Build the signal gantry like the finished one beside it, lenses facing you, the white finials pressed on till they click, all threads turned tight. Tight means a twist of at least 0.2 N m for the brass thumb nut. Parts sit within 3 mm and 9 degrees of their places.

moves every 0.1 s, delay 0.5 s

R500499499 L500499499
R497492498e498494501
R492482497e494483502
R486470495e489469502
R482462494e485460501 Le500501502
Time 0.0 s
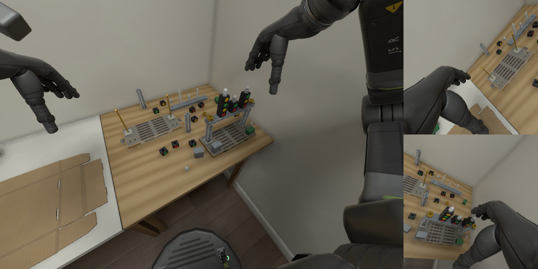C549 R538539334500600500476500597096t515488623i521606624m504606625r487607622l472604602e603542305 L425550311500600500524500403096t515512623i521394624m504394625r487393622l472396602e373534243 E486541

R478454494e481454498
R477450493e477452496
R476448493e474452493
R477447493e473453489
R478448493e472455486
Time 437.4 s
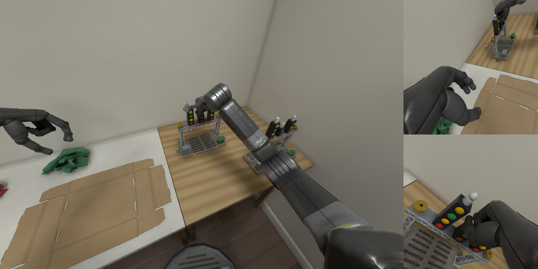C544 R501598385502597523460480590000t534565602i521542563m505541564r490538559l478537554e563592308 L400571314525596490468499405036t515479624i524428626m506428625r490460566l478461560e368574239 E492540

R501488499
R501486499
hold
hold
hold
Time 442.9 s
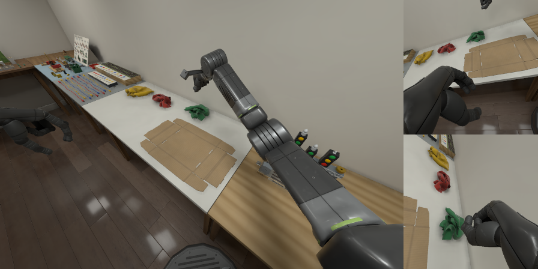C544 R498578407503597523460480590000t535565602i521542564m506540564r490538559l478537554e549568317 L400571314525596490468499405036t515479624i524428626m506428625r490460566l478461560e368574239 E492540

E432505
E400507
E380509
E376509
E390508
E421506
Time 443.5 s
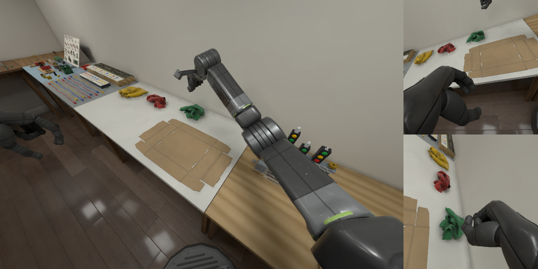C544 R486578407501597523454480587000t535565602i521542564m506540564r490538559l478537554e543568320 L394571307526596492474499403036t515479624i524428626m506428625r490460566l478461560e368574230 E489540

hold
hold
hold
hold
hold
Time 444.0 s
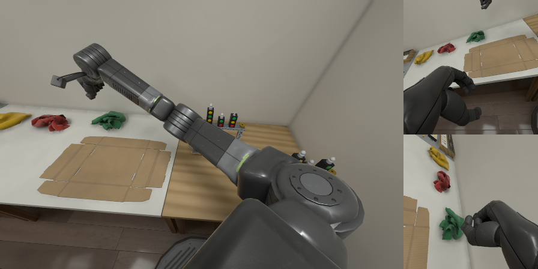C545 R390578370488597520414480547000t535565602i521542564m506540564r490538559l478537554e486568329 L368570236526596508532499405036t515479624i524428626m506428625r490460566l478461560e389574157 E455543

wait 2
Rt500499502i500498504
Rt499487512i500495525m500501502
Rt494461523i500513552m500501505r500500502l500501501
Rt484436520i497551557m500502507r500501503l501501503
Rt482440508i497567536r500502506
Rt486460498i496549508m500502505r500502505
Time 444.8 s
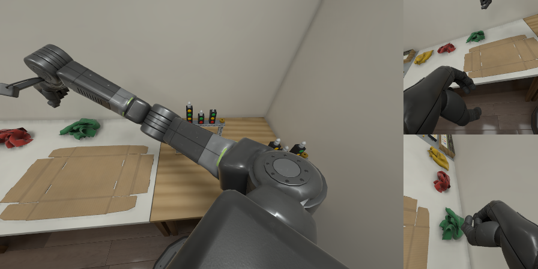C545 R376578358486597518410480538000t535565602i521542564m506540564r490538559l478537554e475568327 L368570223525596510542499409036t515479624i524428626m506428625r490460566l478461560e398574146 E449543

Ri496522496m500502504l500500501
Rt497494498l500500501
Rr500501501
Rl500501501
hold
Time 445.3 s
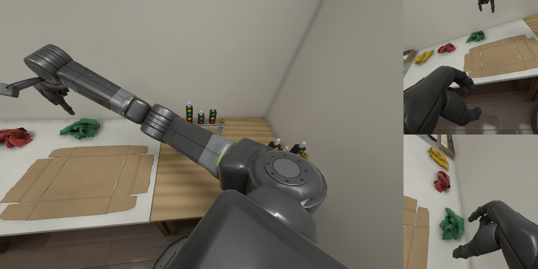C545 R376578358486597518410480538054t520498626i518593627m506542571r490539563l479538557e475568327 L368570223525596510542499409036t515479624i524428626m506428625r490460566l478461560e398574146 E449543

Rl500501501e502496503
Re505490509
Re508485512
Re509483513
Re509480512
Re508481510
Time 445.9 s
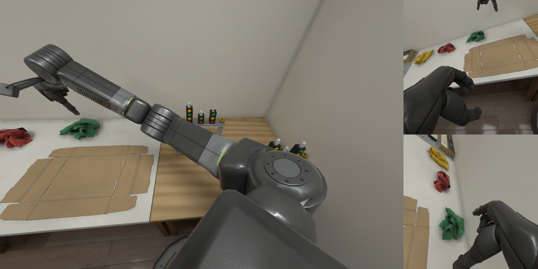C545 R376578358486597518410480538071t515488623i515605624m506544575r490540566l478539559e475568327 L368570223525596510542499409036t515479624i524428626m506428625r490460566l478461560e398574146 E449543

Re507479508
Re506480507
Re506477506
Re505478504
Re504477502
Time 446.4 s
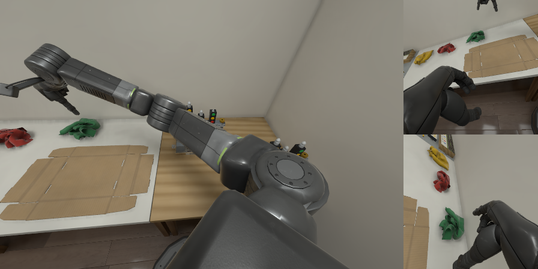C545 R376578357486597519410480538071t515488623i515605624m506544575r490541566l478539559e479561333 L369570223525596510542499409036t515479624i524428626m506428625r490460566l478461560e398574146 E449543

Re502478500
Re501477499
R502499500e500477498
Re501478497
Re499478495
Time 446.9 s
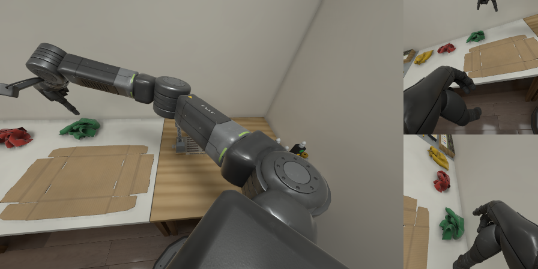C545 R376578358486597519410480538071t515488623i515605624m506544575r490541566l478539559e483549337 L368570223525596510542499409036t515479624i524428626m506428625r490460566l478461560e398574146 E449543

Re499480494
hold
hold
hold
hold
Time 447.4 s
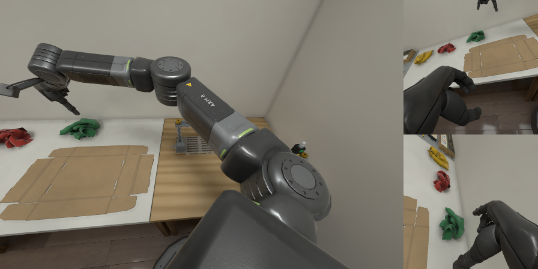C545 R376578358486597518410480538071t515488623i515605624m506544575r490541566l478539559e484538336 L368570223525596510542499409036t515479624i524428626m506428625r490460566l478461560e398574146 E449543

R512501504499499500500t500508501i500497501
R524504509499498499500t500513501i500491501e520497515
R537507516498497499500t500515501i500488501e532496522
R544509518497496499500t500513500i500488500
R551511521496496499500t500513500i500488500
R553512521496495498500t500514500i500487500
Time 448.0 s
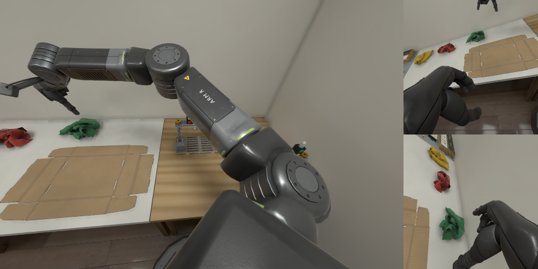C545 R376578357486597518410480538071t515488623i515605624m506544575r490541566l478539559e484533335 L368570222525596510542499409036t515479624i524428626m506428625r490460566l478461560e398574146 E449543

R554511521496495498500t500507500i500487500
R554512522496495498500t500504500i500489500e550507516
R555511522496495498500t500502500i500495500
R554511522497495498500i500497500
R554511522497495498500t500503500
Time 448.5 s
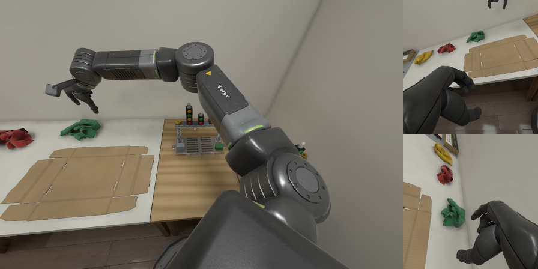C545 R393583365487598514407483534043t515508624i515589625m506544575r490541566l478539559e501533346 L368571223525596510542499409036t515479624i524428626m506428625r490460566l478461560e397574146 E449543

R554513522496495498500t500501500i500498500
R554512521496495498500t500506499i500493499m500500498r500500499l501500499
R554512521496495498500t500501500i500499500m501500500r499500500l501500500e540510498
R554512521496495498500t500506499i500495499m500500499r500500499
R554512522496495498500t500499500i500503500m500500501r500500501l500500501
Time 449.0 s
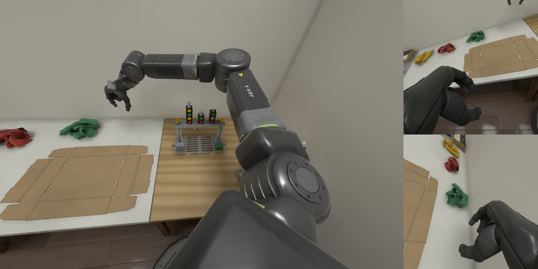C545 R420588376489599507404488526028t515517624i515575625m506544574r490541566l478539559e526538354 L368570222525596510542499409036t515479624i524428626m506428625r490460566l478461560e397574146 E449543

R554513521497495498500
R553513521497495498500
R552514521497495498500
R552516521496495498500
R551519521497495498500
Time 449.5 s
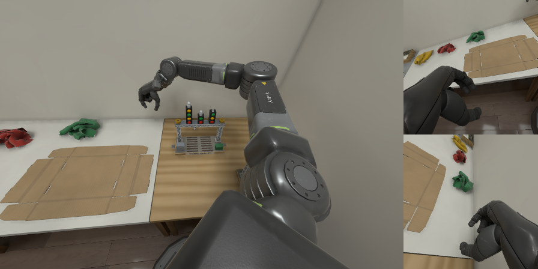C545 R447595387492600500402492519021t515521624i515571625m507544574r490540566l479539559e547544354 L368570223525596510542499409036t515479624i524428626m506428625r490460566l478461560e397574146 E449543

R550522520497495498500
R545529518497495498500e502505499
R538536515496495498500
R523539510497496499500
R511539504498496499500
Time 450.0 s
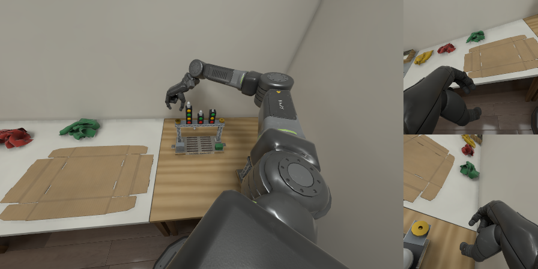C545 R474603398495600494401496511023t515520624i515573625m506544574r490541567l479539560e560550351 L368570223525596510542499409036t515479624i524428626m506428625r490460566l478461560e397574146 E449543

R504533501499497499500
R500524500
R500513500
R500504499
hold
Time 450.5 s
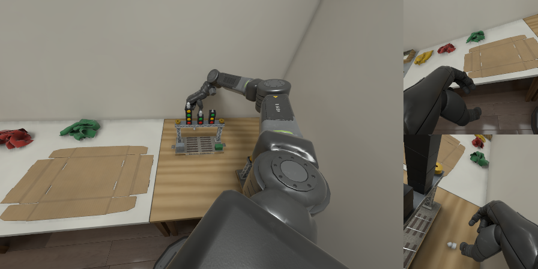C545 R495619406498599487400499503023t515520624i515573625m506544574r490541567l479539560e560555351 L368570223525596510542499409036t515479624i524428626m506428625r490460566l478461560e397574146 E449543

hold
hold
hold
hold
hold
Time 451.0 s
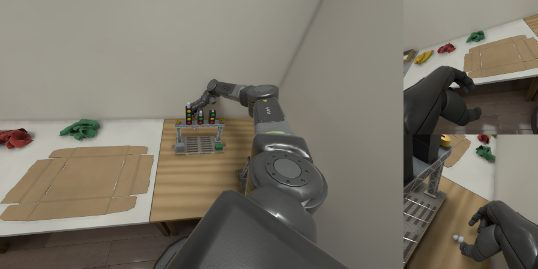C545 R496630406499599486400499500023t515520624i515573625m506544574r490541567l479539560e555560352 L368570223525596510542499409036t515479624i524428626m506428625r490460566l478461560e397574146 E449543

R499499499
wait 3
R501505499501498500500t500502501i500499501
R501512499502496499500t500504501i500497501
R500516499503495499500t500505500i500496500
R499516499503495500500t500505500i500494500
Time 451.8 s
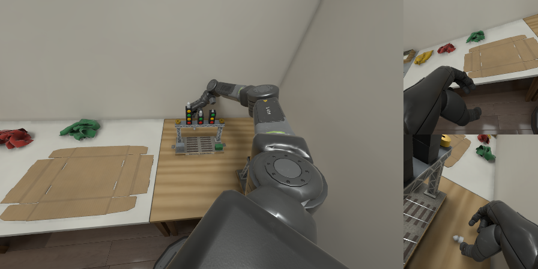C545 R496630406500599486400500500023t515520624i515573625m506544574r490541567l479539560e555560352 L368570223525596510542499409036t515479624i524428626m506428625r490460566l478461560e397574146 E449543

R500515499t500505499i500495499r500500499l500500499
R501514499t500501500i500498500l500499500
R500510500t500503499i500496499l500500499
R501507500t500507498i500492498m500500498r500500498l500500498
Rt500499500i499500500m500500501r500500501l501500500
Rm500500501r500500501l500500501
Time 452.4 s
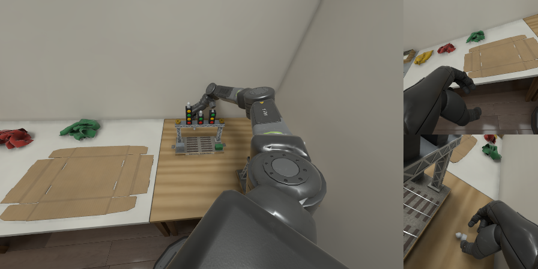C545 R496636406501599489400500494017t515525624i515570625m506544574r490541567l479539560e553562353 L368570223525596510542499409036t515479624i524428626m506428625r490460566l478461560e397574146 E449543

R500499499m500500501
hold
Ri500501500
Rt500505500i501496500
hold
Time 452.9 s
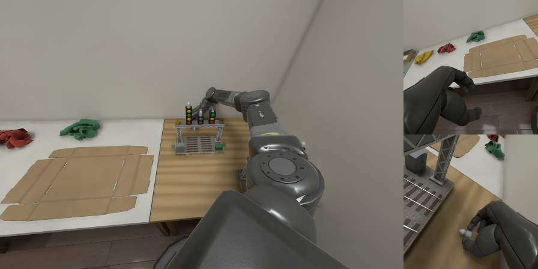C545 R496642406501599490400500493007t515531623i515563624m506543573r490540565l479539558e551565353 L368570223525596510542499409036t515479624i524428626m506428625r490460566l478461560e397574146 E449543

Ri500496500
Rt500503500i500496500
Rt500503500i500496500
Rt499503500i500496500
Rt499501500
Rt501504499i501495499m500500499r500500499
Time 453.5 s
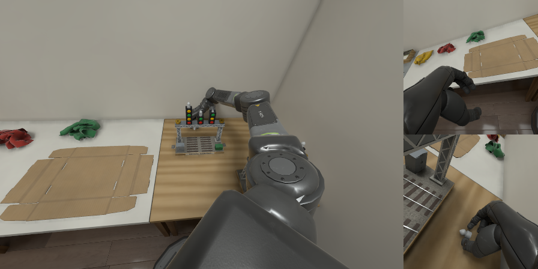C545 R496642406501599490400500493009t515530624i516564625m506543574r490540566l478539560e551565353 L368570223525596510542499409036t515479624i524428626m506428625r490460566l478461560e397574146 E449543

Rt501509497i501491497m500500497r500500497l501500497
Rt502511496i502490496
Rt501512497i502489496m500500497r500500497
Rm500500497r500500497l501501497
Rt501512497i502489497m500500497
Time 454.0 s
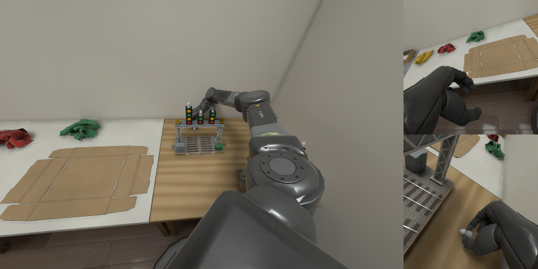C545 R496642406501599490400500493004t515532624i515560626m506543574r490540566l478539560e551565353 L368570223525596510542499409036t515479624i524428626m506428625r490460566l478461560e397574146 E449543

Rm500500497r500500497
Ri501488496m500500497r500500497l500500498
R500497499t501512496i501487495m500500497l500500498
R500488499t502513496m500500497r499501497l500500498e504491501
R500475500i502487495m500500497l500501498
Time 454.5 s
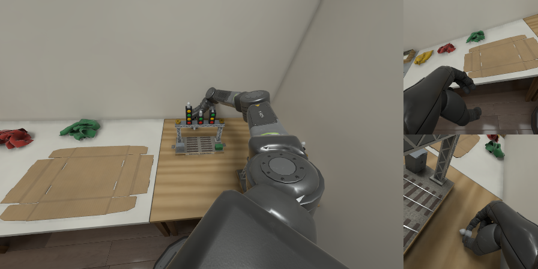C545 R496642406501599490400500493002t515534624i516559625m506544570r490540562l479539556e551565353 L368570223525596510542499409036t515479624i524428626m506428625r490460566l478461560e397574146 E449543

R500461500
R500451499t501514495i502487495m500501498r500501499l500501499
R499445498
R497441496t501515495i502486495r500502499
R495440494t502515495l500501500e511480497
